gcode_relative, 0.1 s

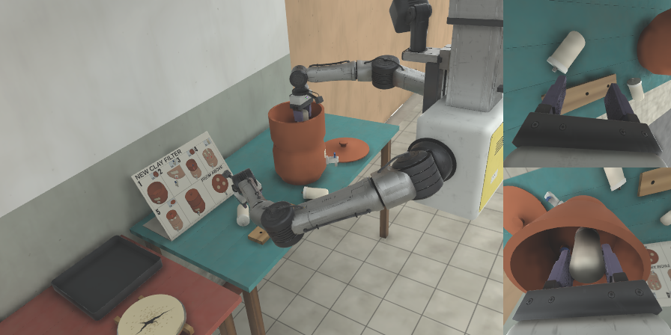R 698 -144 317, -1 0 -100, -6 100 0, 47. L 677 239 144, 40 -43 -81, -27 -90 35, 64. Base. Camera -347 1138 1086, 64 -58 -51, -73 -67 -14

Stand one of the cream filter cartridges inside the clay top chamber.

T1 G91 G1 X-0.1 Y0.1 Z-2.6 A0.1 B-0.2 C0.4 S42.8
T2 G91 G1 X7.5 Y4.0 Z-11.4 A7.0 B-2.5 C-7.0 S64.0
